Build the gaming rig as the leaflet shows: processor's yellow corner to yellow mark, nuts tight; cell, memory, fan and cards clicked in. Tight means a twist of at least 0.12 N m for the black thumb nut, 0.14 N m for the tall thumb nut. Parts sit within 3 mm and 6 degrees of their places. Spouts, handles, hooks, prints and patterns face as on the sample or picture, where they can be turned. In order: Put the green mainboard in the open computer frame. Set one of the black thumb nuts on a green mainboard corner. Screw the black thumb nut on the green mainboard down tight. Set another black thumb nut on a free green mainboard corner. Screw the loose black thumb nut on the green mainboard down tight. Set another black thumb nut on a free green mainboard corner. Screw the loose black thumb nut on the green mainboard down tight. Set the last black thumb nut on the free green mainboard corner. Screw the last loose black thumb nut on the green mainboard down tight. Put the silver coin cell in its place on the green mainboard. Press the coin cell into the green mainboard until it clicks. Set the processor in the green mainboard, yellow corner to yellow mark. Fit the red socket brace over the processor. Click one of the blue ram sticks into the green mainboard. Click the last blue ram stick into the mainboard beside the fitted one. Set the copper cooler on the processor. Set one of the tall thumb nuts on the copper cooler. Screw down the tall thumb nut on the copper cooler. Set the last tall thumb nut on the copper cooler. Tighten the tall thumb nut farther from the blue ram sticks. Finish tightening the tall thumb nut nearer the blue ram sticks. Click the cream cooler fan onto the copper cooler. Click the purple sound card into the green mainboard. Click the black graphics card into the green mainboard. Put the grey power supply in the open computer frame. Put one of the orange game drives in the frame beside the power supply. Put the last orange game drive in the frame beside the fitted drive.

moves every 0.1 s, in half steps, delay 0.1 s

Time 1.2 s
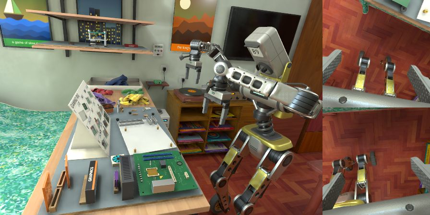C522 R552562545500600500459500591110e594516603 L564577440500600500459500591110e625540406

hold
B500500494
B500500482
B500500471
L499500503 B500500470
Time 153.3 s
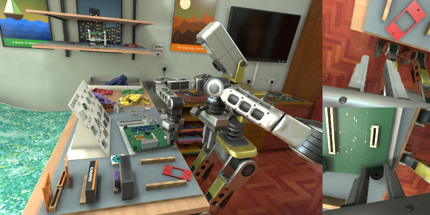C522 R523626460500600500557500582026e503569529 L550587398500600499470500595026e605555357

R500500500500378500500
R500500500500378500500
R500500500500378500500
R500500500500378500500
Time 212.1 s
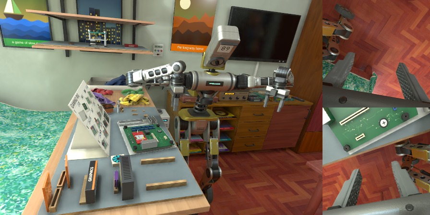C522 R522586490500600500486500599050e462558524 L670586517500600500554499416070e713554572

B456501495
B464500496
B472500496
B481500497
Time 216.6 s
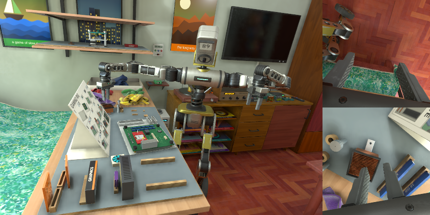C522 R409607549501600500440501420024e449559607 L644586514500600500526500403070e702554550

R421524515501580502500
R427530514499570503500
R447536509499552503500
R469536503501534502500
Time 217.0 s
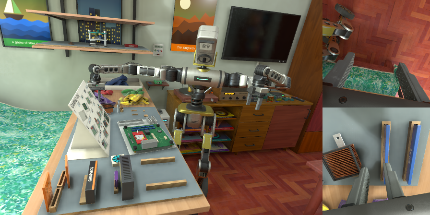C522 R393613553500600500407500464024e448561598 L644586514500600500525500403070e702554550

R486524502500516500500
hold
hold
hold
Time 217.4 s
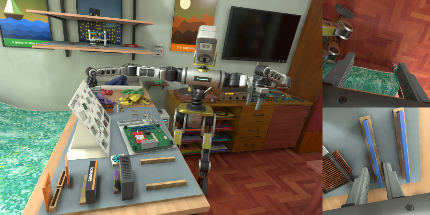C522 R390617553500600500403500475024e448562596 L644586514500600500526500403070e702554550

hold
hold
R501500497
hold
hold
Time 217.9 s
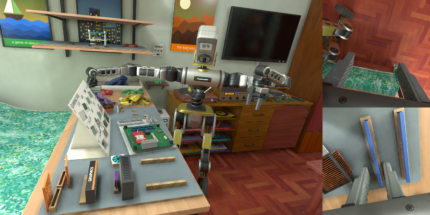C522 R390617553500600500403500474024e448562596 L644586514500600500526500403070e702554550

hold
R501526502500502500500
R502550504
R500556504
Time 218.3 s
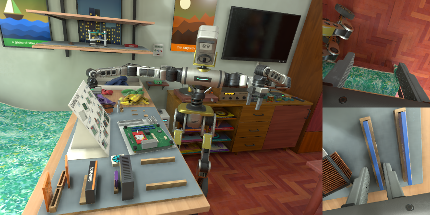C522 R390622553500600500403500475024e448562596 L644586514500600500525500403070e702554550

R501544502500502500500
R500524500
hold
hold
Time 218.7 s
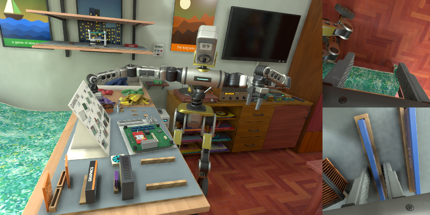C522 R390628553500600500403500476024e448563596 L644586514500600500525500403070e702554550

R500500500500500500476
hold
hold
hold
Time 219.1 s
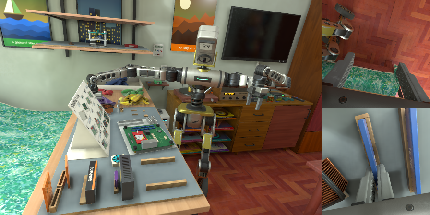C522 R391628553501600500403501476006e448563596 L644587514500600500526500403070e702554550

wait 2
R500468500
R505436502
R533416509
R563414513500498500500
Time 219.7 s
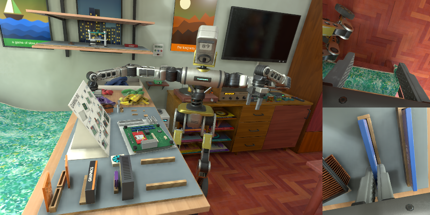C522 R392620553500600500403500476006e448560601 L643586514500600500526500403070e702554550

R593436501500490500500e513490576
R612466479500480500500e516494559
R612490451499464498500e506498522
R604500430501452497500e496502486
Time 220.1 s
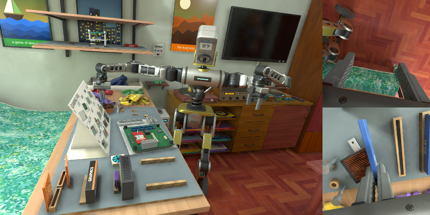C522 R412608552499600500406499466006e451558612 L644586514500600500526500403070e702554550

R598506417501442497500
R596508416502436499500
R592506418500434500500
R589506417499432498500
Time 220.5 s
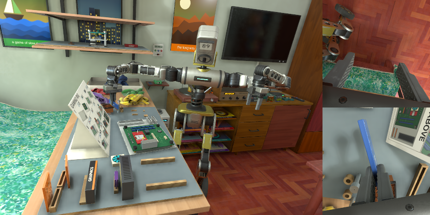C522 R432609535499600501429500429006e448560603 L644586514500600500526500403070e702554550

R589506417499430498500
R590506419500430500500
R588506420500432500500
R588506420500434500500
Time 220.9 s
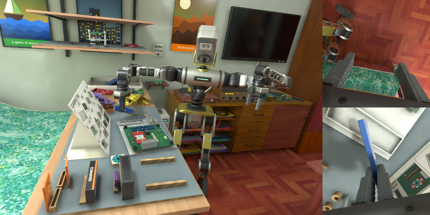C522 R452611517499600500474500403006e448563586 L644586514500600500525500403070e702554550

R589506417500436500500e513510408
R589506417499440498500e521508407
R585510421499448498500e526504409
R575518433500458500500e529506420
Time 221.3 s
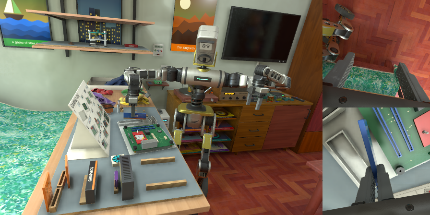C522 R471612499500600500520500402006e452565566 L644586514500600500526499403070e702554550

R553526452498472501500e523510445
R531532472498484501500e515516471
R513524490500492500500e508514488
R503508497e501500497
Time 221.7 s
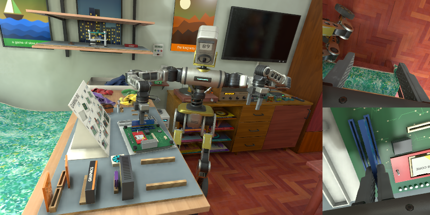C522 R481618490499600500538501408006e456567557 L644586514500600500526500403070e702554550

Re499502503
hold
hold
hold
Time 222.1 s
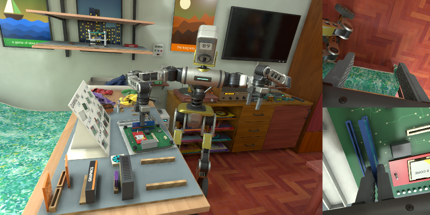C522 R481618490499600500539500408006e456568557 L644586514500600500526499403070e702554550

R503502501499500498500
R503506501
R501508502
R501510502
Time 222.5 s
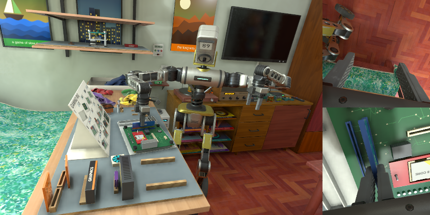C522 R481619490500600500539500408006e456568558 L644586514500600500525500403070e702554550

R500510500
R500510500
R500510500
R500508500
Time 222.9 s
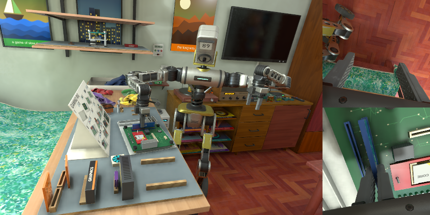C522 R481622490500600500539500408006e456569558 L644586514500600500526500403070e702554550

R500506500
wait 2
R498512501
R498518501
R499526503
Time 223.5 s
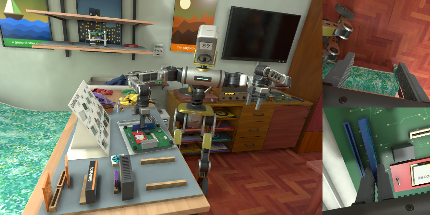C522 R481622490500600499539499408006e456569558 L644586514500600499525499403070e702554550

R499534503
R499542503
R499546503
R499546503
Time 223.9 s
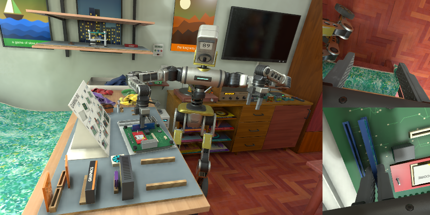C522 R481622490500600499539499408006e456569558 L644586514500600499525499403070e702554550

R499544503
R499532503
R499520503
R501510502
R501504502
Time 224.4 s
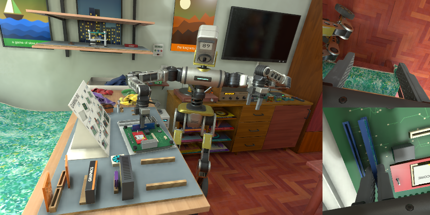C522 R481622490500600499539499408006e456569558 L644587514500600500526500403070e702554550

R501502502
hold
hold
R501502502500500500512
hold
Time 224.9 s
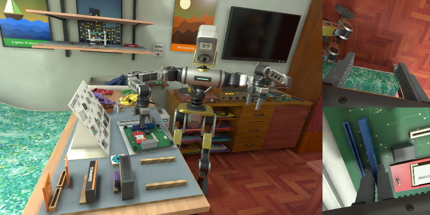C522 R481622490500600500539500408017e456569558 L644586514500600500526500403070e702554550

hold
hold
R499484498500502500500
R497454499500504500500
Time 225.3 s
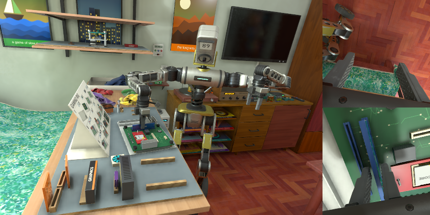C522 R481621491500600500538500408018e456569558 L644586514500600500525500403070e702554550

R482432513501512502500
R454424534499526503500
R426436554499538503500
R409458566499548503500
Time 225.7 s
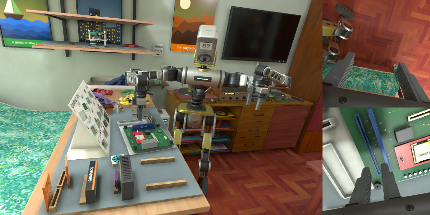C522 R472607497498600499522500402018e452564565 L644586514500600500525500403070e702554550

R401478572497554503507
R399490573498556505500
R399494573498560505500
R401494572495562504500
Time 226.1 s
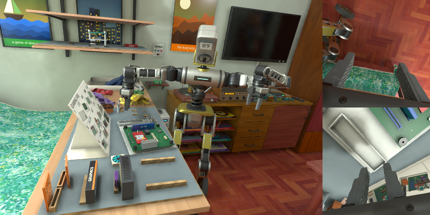C522 R451603512495600499480498402025e448562584 L644586514500600500526500403070e702554550

R401494572494562505500
R401496572494562505500
R401496572495562504500
R401494572493562503500e505498553
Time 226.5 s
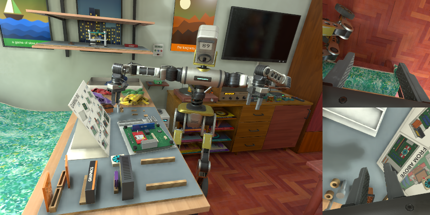C522 R430602528491600497438492422025e448560599 L644586514500600500526500403070e702554550

R400494570493560503500e506500546
R399494573493556503500e504502538
R398496571493552503500
R396498570493548503500
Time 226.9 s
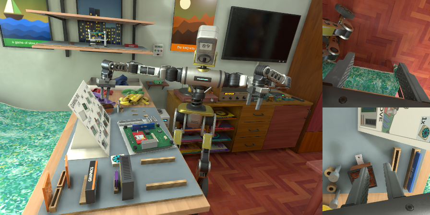C522 R408601544488599496412487455025e449560608 L644586514500600500526500403070e702554550

R392502557495536504500
R390512533497522503500
R398526512499512503500
R417546496
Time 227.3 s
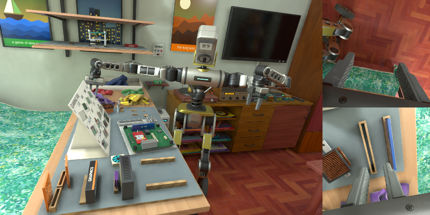C522 R385603552486599496404485475025e448560600 L644586514500600500526500403070e702554550

R439560486
R463562486
R485552491
R497530497
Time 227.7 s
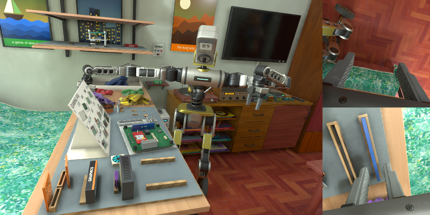C522 R376615551485599496404485475025e448563588 L644586514500600500526500403070e702554550

R499510498500500500500
hold
hold
R500522496
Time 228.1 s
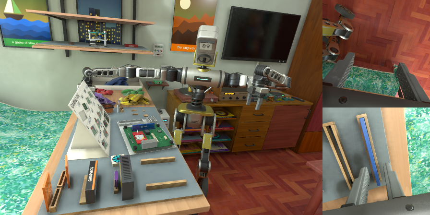C522 R376617551485599496404485475025e448563587 L644586514500600500526500403070e702554550

R499544494498502501500
R497548495
R498536496
R499520498
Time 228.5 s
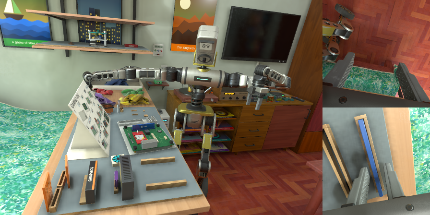C522 R376625549485599496404484476025e448566585 L644586514500600500525500403070e702554550

hold
hold
R500500500500500500497
hold
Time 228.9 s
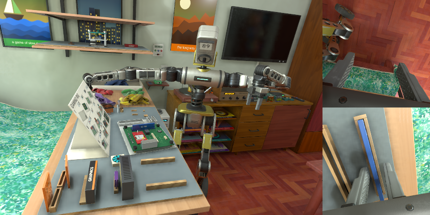C522 R376626550485599496404484476022e448566585 L644586514500600500526500403070e702554550

R500500500500500500497
hold
R500500500500500500497
hold
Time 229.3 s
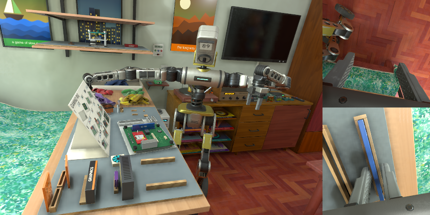C522 R376626550485599496404484476016e448566585 L644586514500600500526500403070e702554550

R500500500500500500497
hold
R500500500500500500497
hold
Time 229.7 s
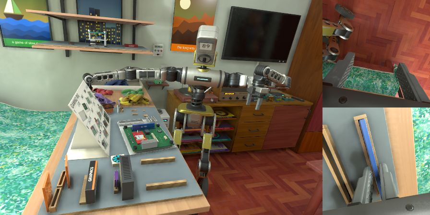C522 R376626550485599496404484476010e448566585 L644586514500600500525500403070e702554550

R500500500500500500497
hold
hold
hold
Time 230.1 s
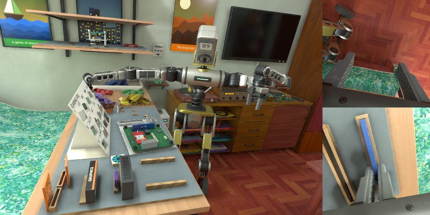C522 R376626550485599496404485476008e448566585 L644586514500600500526500403070e702554550

hold
R497500499501500502496
hold
hold
hold
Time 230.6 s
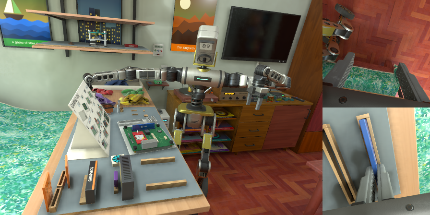C522 R376626550486599496404486476006e448566585 L644586514500600500525500403070e702554550

R493500499
R492498497
R490492498
R490486498
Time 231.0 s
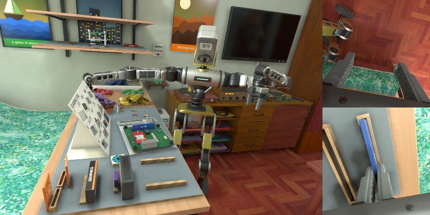C522 R376626550487599497404486476006e448566584 L644586514500600500525500403070e702554550

R492482497
R491480500
hold
hold
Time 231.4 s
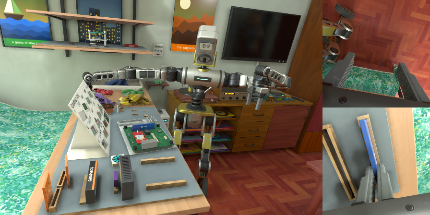C522 R376624550486599497404486476006e448565584 L644586514500600500526500403070e702554550

hold
R497496499
R500494500
R505494502
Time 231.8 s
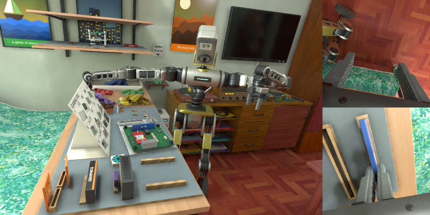C522 R376623550486599497404485476006e448565586 L644586514500600500525500403070e702554550

R506496504
R505494502498500501507
R502488499
R502484499
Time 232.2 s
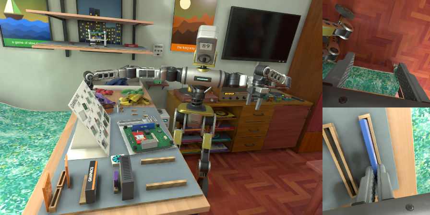C522 R377622550485599496404484476006e447564589 L644586514500600500525500403070e702554550

R502486499
R501492502
hold
hold
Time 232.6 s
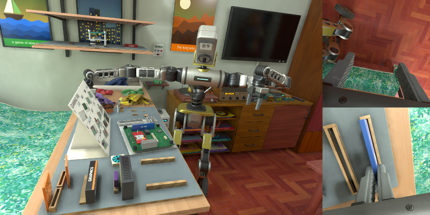C522 R377620550485599496404484476006e447563590 L644586514500600500526500403070e702554550

hold
R514472502500500500490
R530448508
R556448516
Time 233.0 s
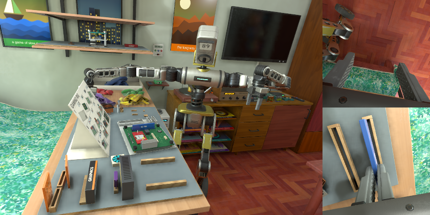C522 R380614551484599496404484476006e448562595 L643586514500600500526500403070e702554550

R576466518
R593478521e519484593
R612484519501496497500e526488589
R624490507503488497500e525492572
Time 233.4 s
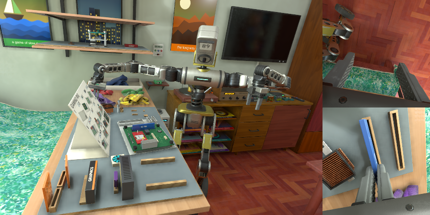C522 R400609555484599496405483475006e452558615 L644587514500600500525500403070e702555550

R625496480505472497500e515492537
R617500453509454496500e500498500
R607502431510442493500e487504466
R597502418508436494500e479510446
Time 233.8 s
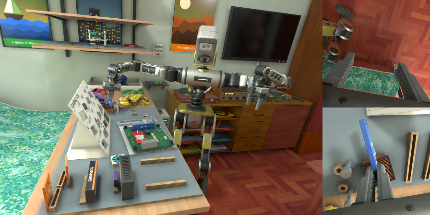C522 R424608546487599497416487447006e452557617 L644586514500600500526500403070e702554550

R591506416509432496500
R589504417509428496500
R588504418508426494500
R588504418506428495500
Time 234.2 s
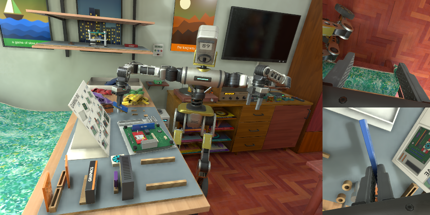C522 R444609529492600498454494411006e448560602 L644587514500600500525500403070e702554550

R588504420506428495500
R590502419506430493500
R589502417504432494500
R588504418502438495500
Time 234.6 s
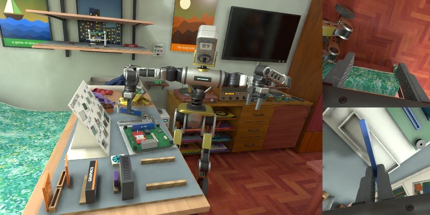C522 R463610511497600500505500400006e448564581 L644586514500600500525500403070e702554550

R581508423502448495500
R569516435500460496500e522510424
R546528457499472498500e517506450
R525532478499484498500
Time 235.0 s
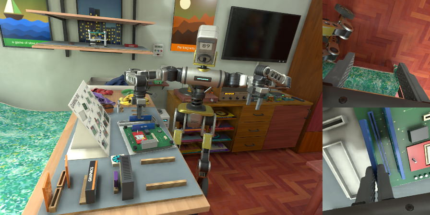C522 R477613497499600500536500407006e452566564 L644587514500600500526500403070e702554550

R510520493
R504506498500498500500
hold
hold
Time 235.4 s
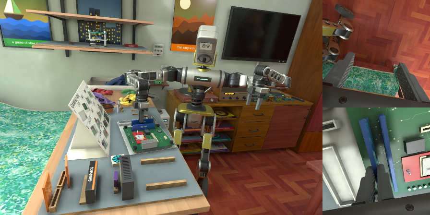C522 R479616496500600500539500408006e453567563 L644586514500600500526500403070e702554550

R498498501
hold
R498498501
R498498501
R498498501
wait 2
R500500500
R500504500501500497500
